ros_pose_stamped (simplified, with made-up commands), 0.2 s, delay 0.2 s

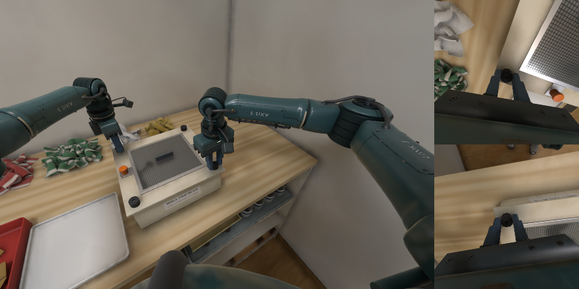R 484 -95 132, 1 0 -100, -40 92 -1, 26. L 639 220 132, 0 0 -100, -89 -45 0, 25. Base. Camera 112 -19 533, 74 -17 -65, -22 -98 0
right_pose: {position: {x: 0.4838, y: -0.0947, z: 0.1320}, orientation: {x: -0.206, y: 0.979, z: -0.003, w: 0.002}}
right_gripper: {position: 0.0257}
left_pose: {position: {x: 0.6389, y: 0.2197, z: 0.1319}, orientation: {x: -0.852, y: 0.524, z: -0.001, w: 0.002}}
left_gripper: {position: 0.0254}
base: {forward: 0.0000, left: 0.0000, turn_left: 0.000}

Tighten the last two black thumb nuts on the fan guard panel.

right_pose: {position: {x: 0.4836, y: -0.0956, z: 0.1319}, orientation: {x: 0.279, y: 0.960, z: -0.001, w: 0.000}}
right_gripper: {position: 0.0000}
left_pose: {position: {x: 0.6392, y: 0.2206, z: 0.1319}, orientation: {x: -0.506, y: 0.862, z: 0.004, w: 0.002}}
left_gripper: {position: 0.0002}
base: {forward: 0.0000, left: -0.0001, turn_left: 0.000}
